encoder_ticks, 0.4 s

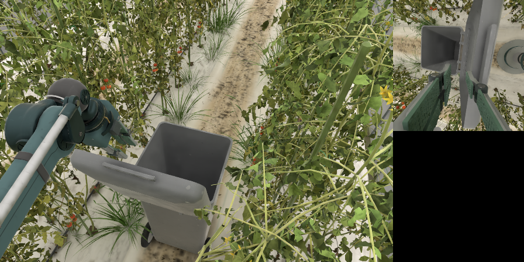R joints -10 -26 91 -8 72 97, 511 47 1404, 33 -7 -94, -94 -9 -33, 36. Torso joints 215. Camera 44 -341 2098, 65 20 -74, 31 -95 1
1932,1751,3080,1960,2862,3151,36,215

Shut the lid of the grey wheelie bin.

1911,1667,3030,1967,2858,3219,36,215
